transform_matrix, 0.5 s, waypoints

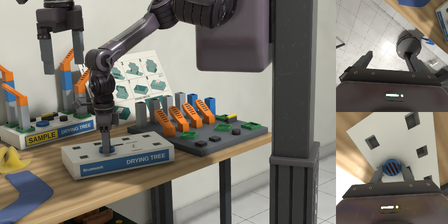R 496 -63 76, 1 0 -100, 40 -92 1, 51. L 333 388 433, 0 0 -100, 0 -100 0, 110. Base. Camera -280 1340 616, 36 -90 -26, -93 -36 -4
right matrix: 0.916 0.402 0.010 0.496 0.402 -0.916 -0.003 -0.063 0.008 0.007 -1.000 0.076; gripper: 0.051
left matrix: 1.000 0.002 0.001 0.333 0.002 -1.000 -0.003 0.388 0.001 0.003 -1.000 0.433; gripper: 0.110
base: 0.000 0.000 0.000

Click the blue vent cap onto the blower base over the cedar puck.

right matrix: 0.915 0.403 0.008 0.495 0.403 -0.915 -0.002 -0.063 0.007 0.005 -1.000 0.062; gripper: 0.041
left matrix: 1.000 0.001 -0.002 0.335 0.001 -1.000 -0.003 0.388 -0.002 0.003 -1.000 0.433
base: 0.000 0.000 0.001
